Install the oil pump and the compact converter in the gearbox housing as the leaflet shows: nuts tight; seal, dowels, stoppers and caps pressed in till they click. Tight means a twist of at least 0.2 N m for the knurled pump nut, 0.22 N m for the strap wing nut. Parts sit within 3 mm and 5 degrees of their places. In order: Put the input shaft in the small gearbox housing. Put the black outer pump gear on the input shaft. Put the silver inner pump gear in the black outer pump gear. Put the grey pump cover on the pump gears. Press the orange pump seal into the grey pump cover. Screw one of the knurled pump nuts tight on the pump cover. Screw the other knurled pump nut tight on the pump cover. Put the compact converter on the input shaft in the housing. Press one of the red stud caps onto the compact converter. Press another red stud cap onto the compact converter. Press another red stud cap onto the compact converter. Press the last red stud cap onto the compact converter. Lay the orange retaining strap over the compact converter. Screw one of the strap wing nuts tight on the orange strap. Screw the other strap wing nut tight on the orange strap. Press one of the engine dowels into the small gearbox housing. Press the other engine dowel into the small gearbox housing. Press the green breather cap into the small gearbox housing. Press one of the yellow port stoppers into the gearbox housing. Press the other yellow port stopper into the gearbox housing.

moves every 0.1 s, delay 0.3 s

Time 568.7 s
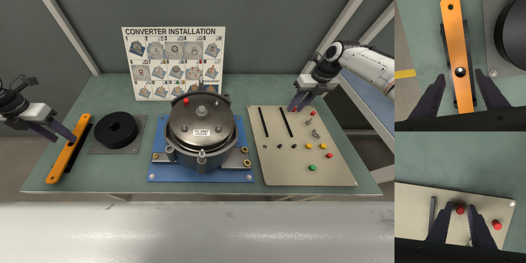C556 R611627365500600500600500499032e606545291 L375618322500600500600500499061e363538248 E500557

hold
R500498500
R500488500
R497476499
R488467494
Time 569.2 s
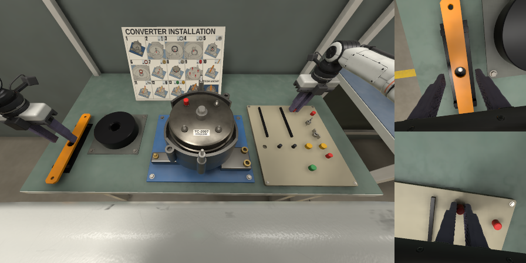C556 R610627365500600500600500500015e606545291 L375618322500600500600500499061e363538248 E500557

R478463489
R469464485
R462468483499500501500e510485492
R458473481
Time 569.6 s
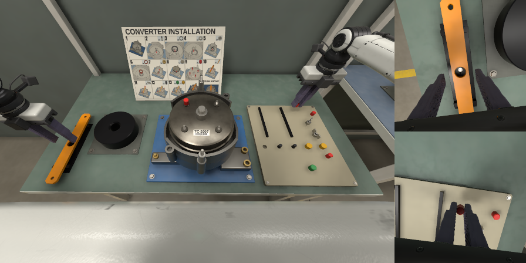C556 R607615363501600501600499499015e610541289 L375618322500600500600500499061e363538248 E500557

R456476480
R455477479
R454478479
R454480479
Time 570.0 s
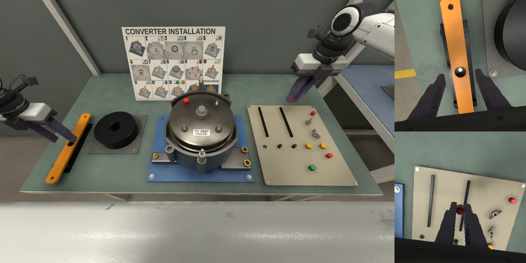C556 R590602355501600501600499499015e615535285 L375618322500600500600500499061e364538248 E500557

R454481480e492491509
R453481480
R453482479
R454482479
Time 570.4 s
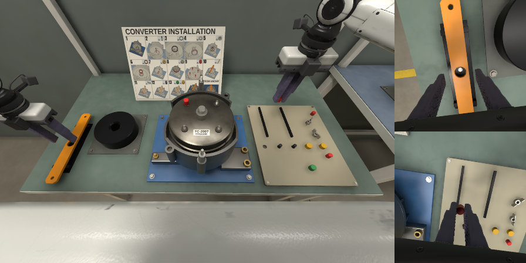C556 R570592346501600500600499499015e615532286 L375618322500600500600500499061e363538248 E500557

R454482479
R454483479e479488515
R454484479e477488515
R453484479
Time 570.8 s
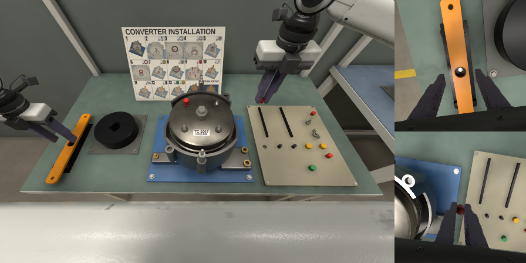C556 R549584337500600500600500499015e609529291 L375618322500600500600500499061e363538248 E500557

R453484479
R453485479
R453487478
R453491479
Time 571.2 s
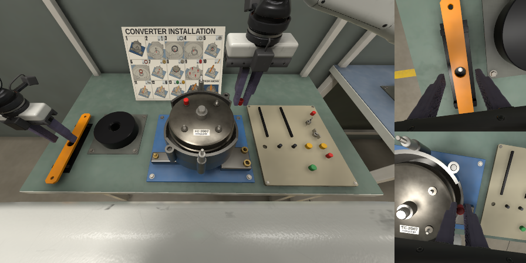C556 R528576328501600500600499499015e598524298 L375618322500600500600500499061e363538248 E500557

R452495479
R453501479e461494508
R458506481e466495505
R471511487e477501503
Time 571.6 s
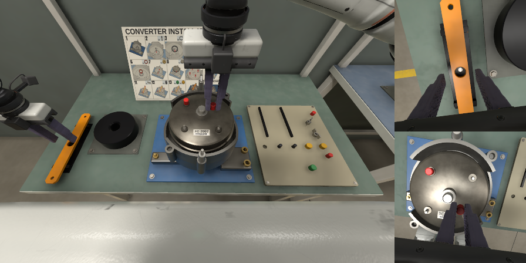C556 R507571318501600500600499499015e581520305 L375618322500600500600500499061e363538248 E500557

R484513493e488506502
R493509497e496505501
Re500502500
hold
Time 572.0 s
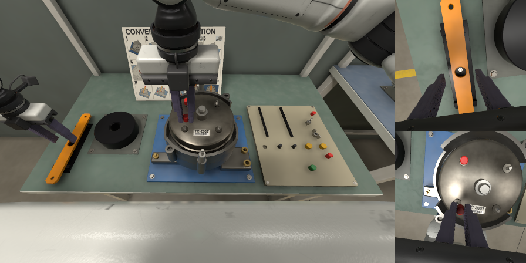C556 R491575311501600500600499499015e566518307 L375618322500600500600500499061e364538249 E500557

hold
hold
hold
R500507501
R500514501
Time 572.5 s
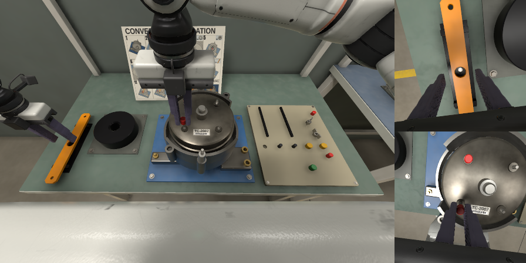C556 R490576311500600500600500499015e565519308 L375618322500600500600500499061e363538248 E500557

R500515500
R500513500
R500512500
R500510500
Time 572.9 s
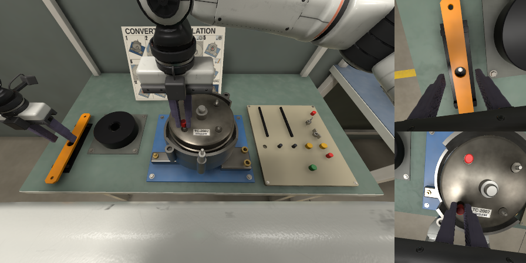C556 R490579311500600500600500499015e565521308 L375618322500600500600500499061e363538248 E500557

R500508501
R500507501
R500504501
R500501501
